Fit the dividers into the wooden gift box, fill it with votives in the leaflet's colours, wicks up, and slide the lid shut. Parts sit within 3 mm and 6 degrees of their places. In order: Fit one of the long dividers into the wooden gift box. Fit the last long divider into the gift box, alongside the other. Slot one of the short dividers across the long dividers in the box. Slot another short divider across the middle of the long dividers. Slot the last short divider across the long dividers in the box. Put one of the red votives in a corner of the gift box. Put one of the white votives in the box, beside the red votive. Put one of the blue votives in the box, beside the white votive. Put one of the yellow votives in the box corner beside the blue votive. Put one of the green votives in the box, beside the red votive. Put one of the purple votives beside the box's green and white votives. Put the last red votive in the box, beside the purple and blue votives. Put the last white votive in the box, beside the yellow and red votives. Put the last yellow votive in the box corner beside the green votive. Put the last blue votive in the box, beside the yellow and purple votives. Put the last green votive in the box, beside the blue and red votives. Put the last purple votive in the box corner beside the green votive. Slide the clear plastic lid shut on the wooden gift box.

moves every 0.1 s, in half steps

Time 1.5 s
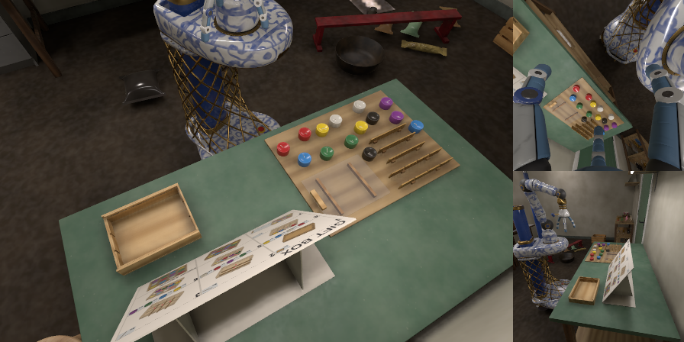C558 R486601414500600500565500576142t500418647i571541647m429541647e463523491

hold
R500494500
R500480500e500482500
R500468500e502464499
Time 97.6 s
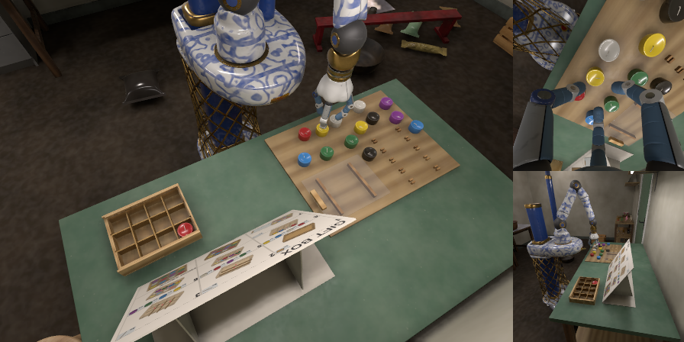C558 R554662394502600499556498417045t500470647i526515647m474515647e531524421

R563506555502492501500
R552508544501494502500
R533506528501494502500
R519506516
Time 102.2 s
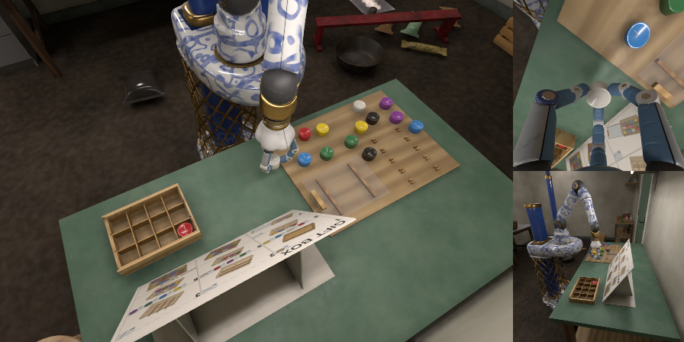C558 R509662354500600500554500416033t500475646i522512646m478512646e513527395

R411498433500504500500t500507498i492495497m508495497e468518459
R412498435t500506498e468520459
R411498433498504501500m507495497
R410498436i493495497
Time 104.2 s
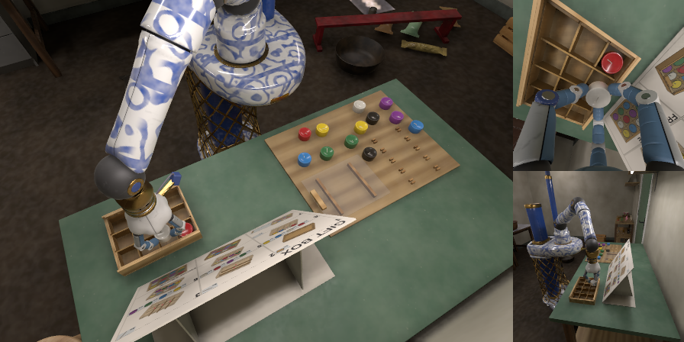C558 R445666309500600500546499411034t500475646i522512646m478512646e480555365

R500502500m507495497
R502508501t500508497i492494496m509494496e507508494
R502518501t500509497i490493496m510494496
R501524502i489493495m511493495
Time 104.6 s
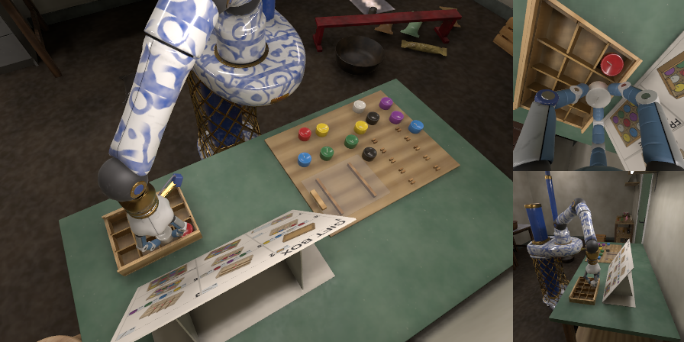C558 R446669309500600500546499411033t500475646i521512646m478512646e481556364

R498522501
R500516500
R502510499m510494496
hold
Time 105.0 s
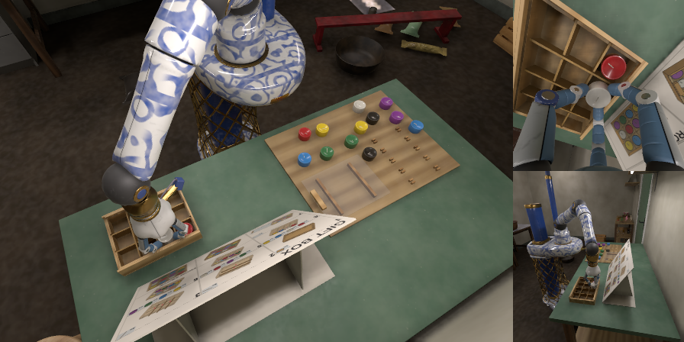C558 R446672309500600500546499411033t500475646i521512646m478512646e480558363

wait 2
Rt500505498i495497498m505497498
Rt500499500i499500500m501500500
Ri501500500m499500500
Rt500498500i501501500m499501500
Rt500498500i502501500m498501500
Rt500497500i502501500m498501500
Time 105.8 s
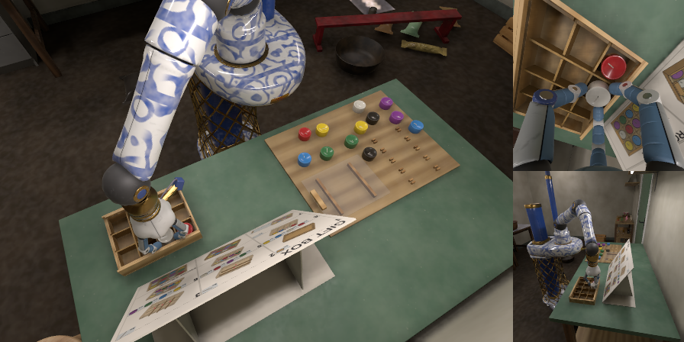C558 R446672309500600499546499411038t500472646i523513647m477513646e480558363

Ri502501500m498501500
Rt500499500
hold
Rm499501500
R500492500
R500480500m499501500
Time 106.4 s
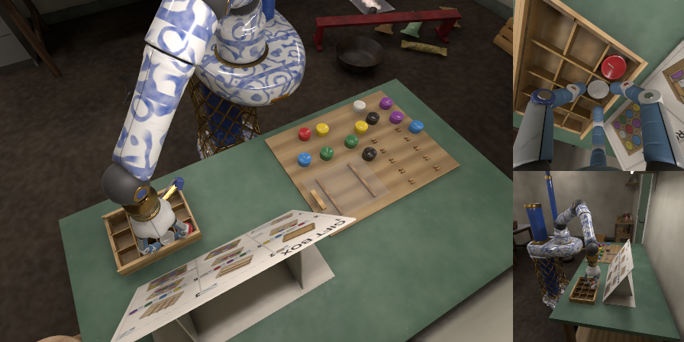C558 R446671309500600499546499411042t500470646i525514647m475514646e480558363

R510470508i501501500
R528466519
R553468533t500499500i501501500
R575476548m499501500
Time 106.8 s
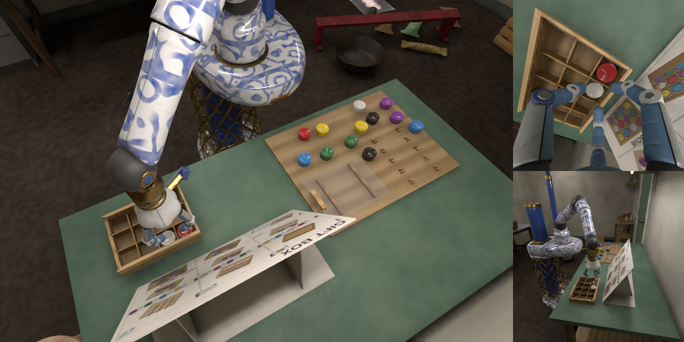C558 R451665313500600499546499411043t500470646i526515647m474514646e484550368

R590484556
R595488559501502498500
R595492559
R595496559
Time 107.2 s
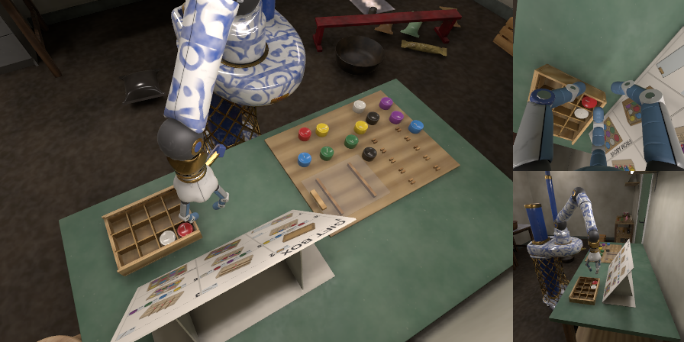C558 R471662326501600499546499411044t500470647i526515647m473515646e495539376

R595496559e556468536
R595496559
R595498559
R595500559
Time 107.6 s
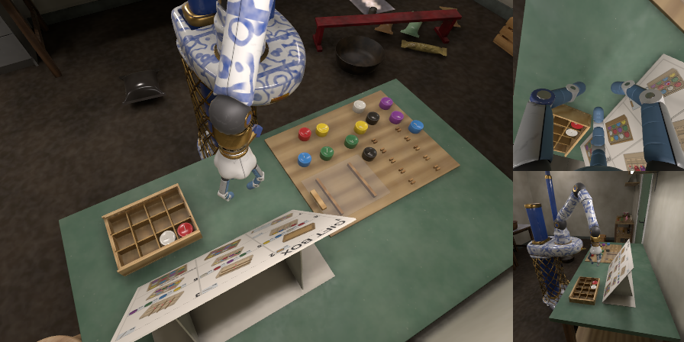C558 R491661339500600499546499411044t500470647i526515647m473515646e506532385

R595500559
R595500559
R595500559
R596502561
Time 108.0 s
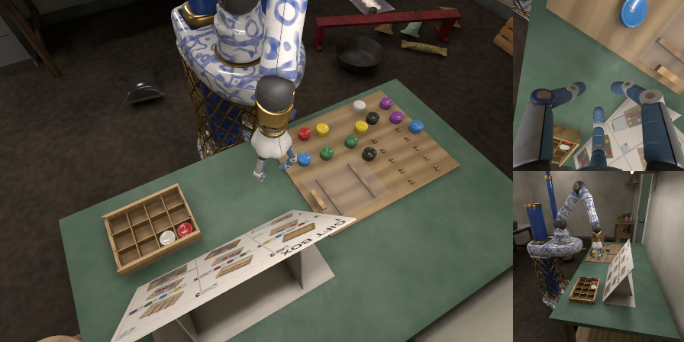C558 R511661352500600499546499411045t500470647i526515647m473515646e515528394

R593504557
R585504553
R572506544
R555508535
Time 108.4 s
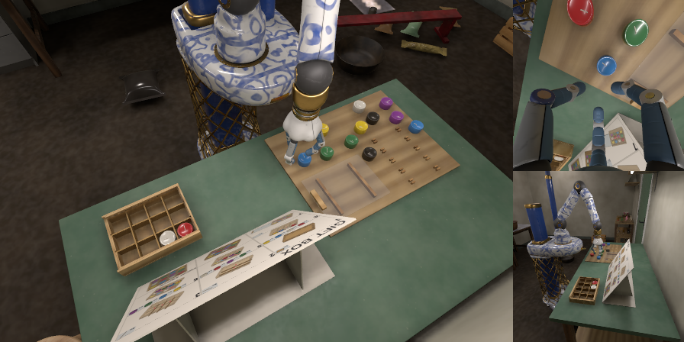C558 R529662364500600500546500411045t500470647i526515647m473515646e524528402

R537510523
R520508513
R510506506
hold
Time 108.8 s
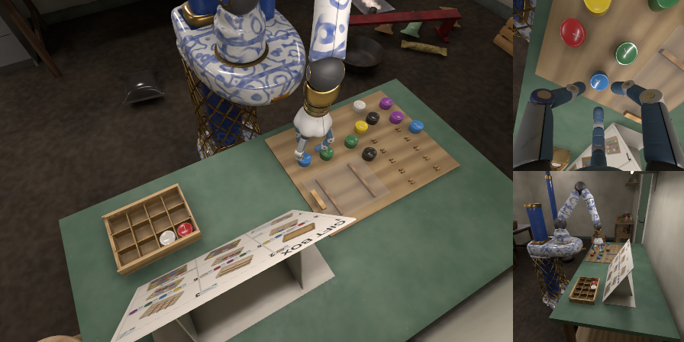C558 R535664367500600500546500411045t500470647i526515647m473515646e527528403

hold
hold
R501518498t500497500i503502500m498501500
R501540498
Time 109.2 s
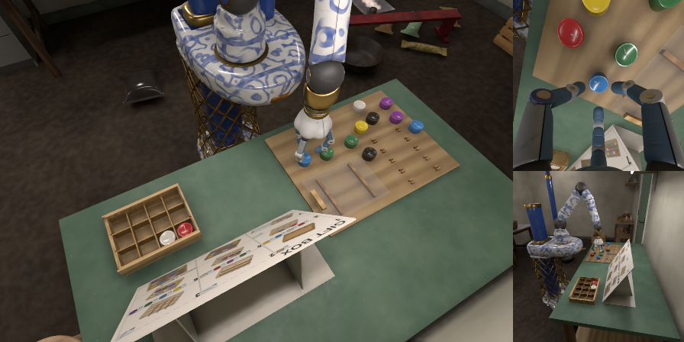C558 R535667367500600500546500411047t500468647i527516647m473516646e527529402

R501550498
R499546498
R500534500
R500520500
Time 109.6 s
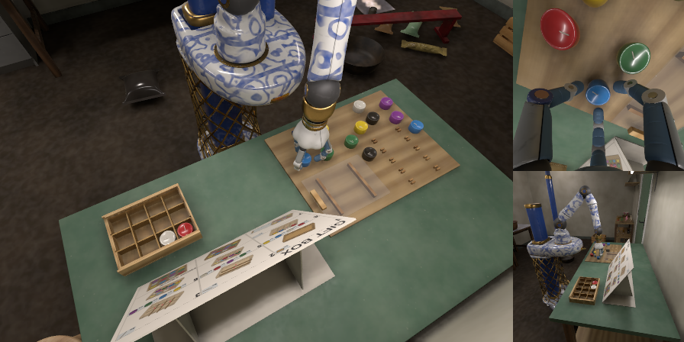C558 R535676367500600500546500411050t500467647i529517647m472516646e530536394

R500508500
hold
hold
hold
Rt500505500i496497500m504498500
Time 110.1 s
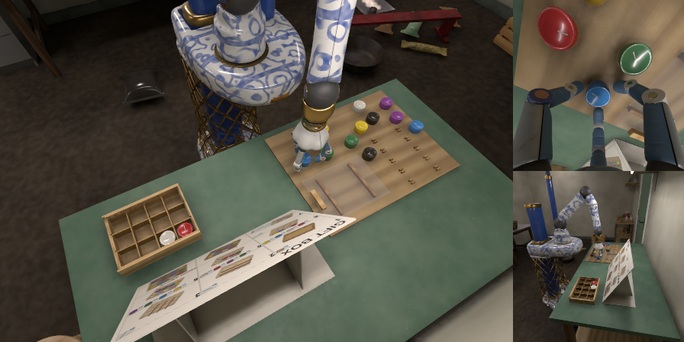C558 R535676367500600500546500411050t500467647i529517647m472516646e529536393

hold
Rt500505500i496497500m504498500
Rt500505500i495498500m504498500
Rt500502499i497499499m503498499
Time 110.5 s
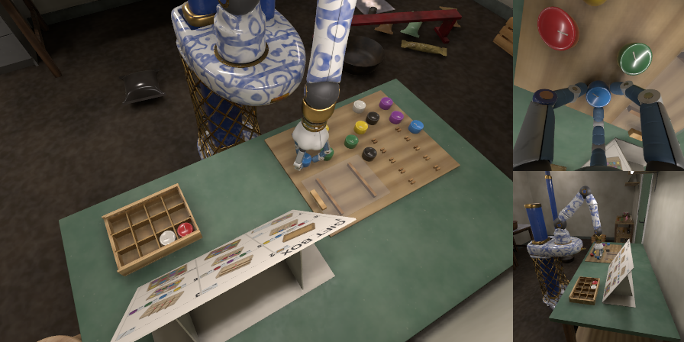C558 R535676367500600500546500411038t500473647i524514647m476514646e529536393

Rt500511496i486492494m513492494
Rt500502499i498499499m502499499
Rt500509497i489493496m511494496
Rt500517493i479488489m521488490
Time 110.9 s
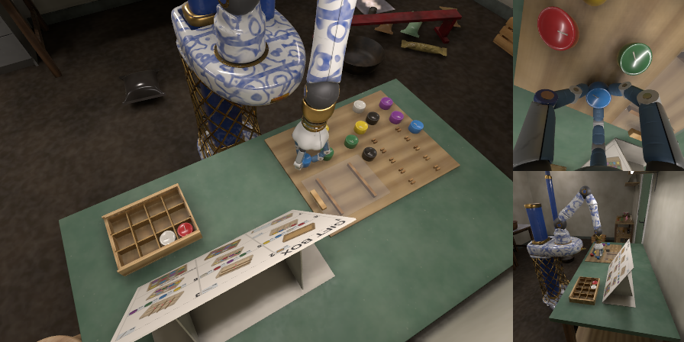C558 R535676367500600500546500411033t500476646i521512646m479512645e529536393

Rt500523489i471484483m528484483
R500494500t500522490i473485484m526485484
R500482500t500520491i475486486m524486486e506488521
R493466498t500518492i478487488m522487488e500480531
R483454490t500516493i479488489m521488489e486472531
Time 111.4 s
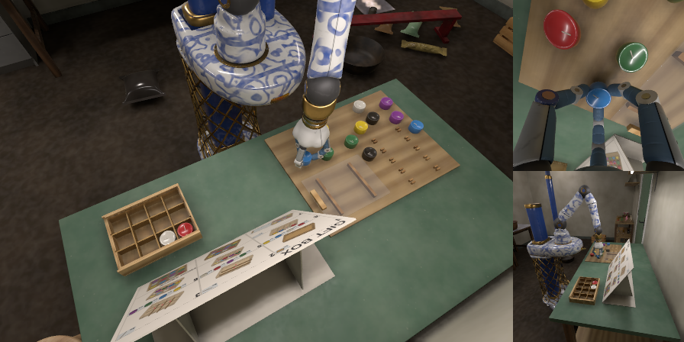C558 R535673367500600500546500411032t500476645i521512645m479512645e529534397

R463456477t500515493i480489490m520489490
R438464463t500515494i481489491m519489491
R420474452t500514494i482490491m518490491
R411480448
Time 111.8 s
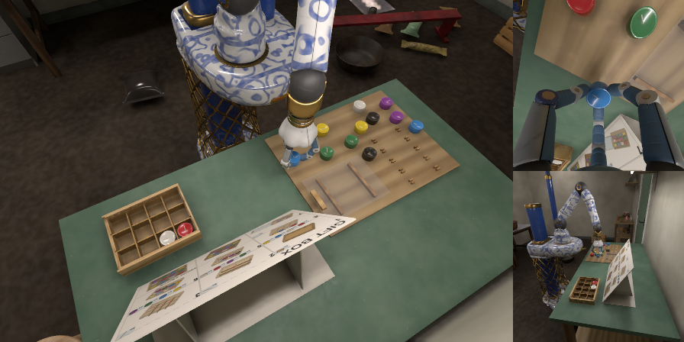C558 R523665359501600500546500411032t500476646i521512646m479512645e521529397

R411488448
R410490446t500513495i483490492m517490492
R410492446i483491492
R410494446
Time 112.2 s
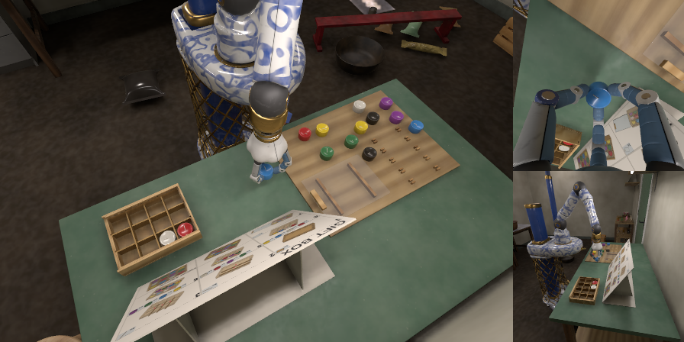C558 R504662347501600500546500411032t500476646i521512646m479512646e511530390

R410494446t500513495m516491492
R410496446499500502500
R410496446t500512495i484491493m516491493e466522466
R410498446i485492493m515491493e465526464
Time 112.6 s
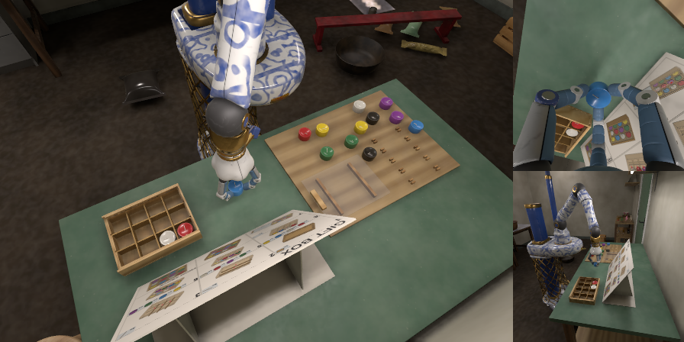C558 R485662335500600500546500411032t500476646i521512646m479512646e502534382

R413498447
R411498448
R411498448m515492493
R412500445
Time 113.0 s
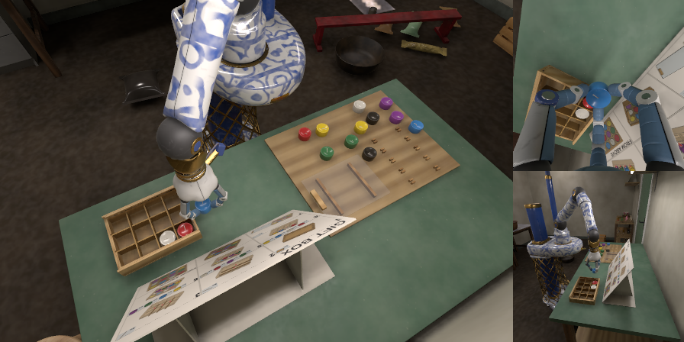C558 R466661323501600500546500411033t500476646i521512646m479512646e492541374

R412502445
R411504448501500502500
R416506451
R423508453
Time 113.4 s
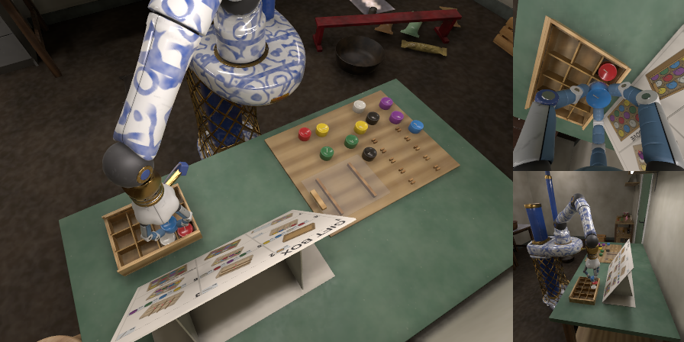C558 R447662311500600501546501411033t500476646i521512646m479512646e482551367

R435510460
R450514468
R467514478
R482512488
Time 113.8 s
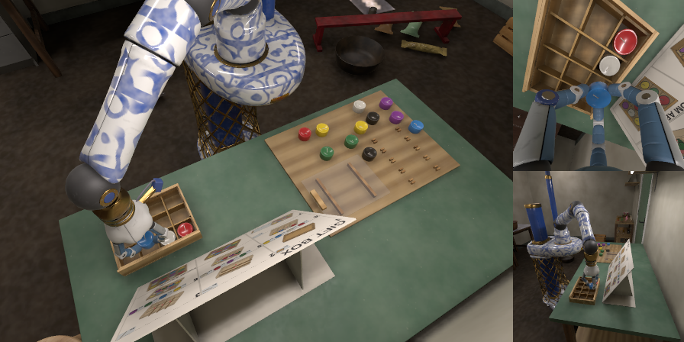C558 R436665304500600501546500411033t500476646i521512646m479512646e474560363

R495508495
hold
hold
hold
hold
